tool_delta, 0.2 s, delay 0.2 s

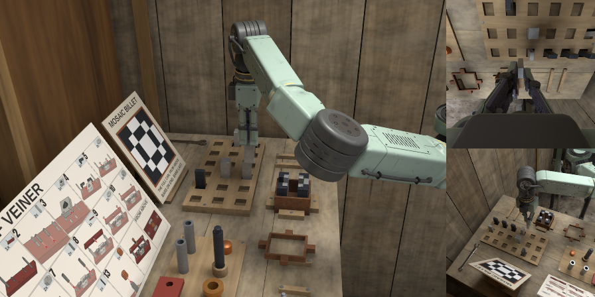R 42 519 1004, -1 100 0, 19 0 98, 11. Base. Camera 675, -2 48 88, 100 4 0

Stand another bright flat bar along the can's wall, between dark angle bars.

R417442500500499500489 B500500500
